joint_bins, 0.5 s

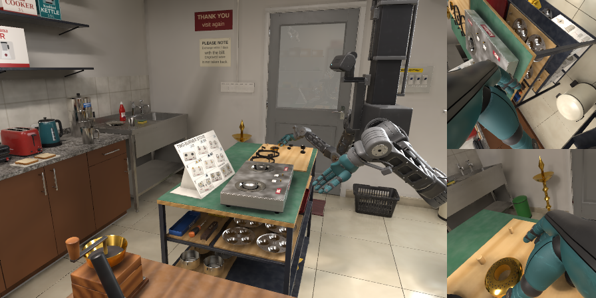R joints 2 24 52 93 30 -56 46, 459 -732 918, 75 14 -65, 19 -98 0, 63, tips 15 -7 124, 15 100 126, 6 43 75, -10 40 66. L joints 143 123 -105 103 -80 95 56, 346 642 1105, 71 29 -64, -3 92 38, 96, tips 15 12 123, 21 -106 124, 4 -106 125, -13 -107 122. Torso joints 338. Base. Camera 521 1617 1496, 16 -95 -26, -99 -16 0

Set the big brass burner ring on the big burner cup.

138 123 116 114 117 142 130 168 128 128 128 128 128 128 128 128 128 128 128 128 128 128 128 128 128 128 128 255 128 128 128 128 128 128 128 128 128 128 128 128 128 128 128 128
